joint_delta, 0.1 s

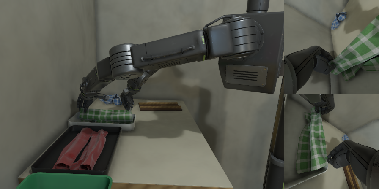R joints 87 -6 -115 73 57 -82 99, 545 58 70, -5 -21 -98, 97 -23 0, 0, tips 14 37 103, 18 48 106, 3 44 104, -11 41 103, -23 42 92. L joints 76 29 -103 55 91 -18 -24, 717 178 55, 33 10 -94, -68 71 -17, 0, tips 14 -37 102, 19 -47 105, 4 -46 104, -11 -42 102, -23 -43 92. Torso joints 785. Base. Camera -30 826 373, 53 -82 -24, -84 -55 2

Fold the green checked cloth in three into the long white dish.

R488491497480500501496500t501515493i499488495m501498499r500500500l500501500 L493494501490500502498501t501487494i499510496m500504498r500500500l500500500 B500500500
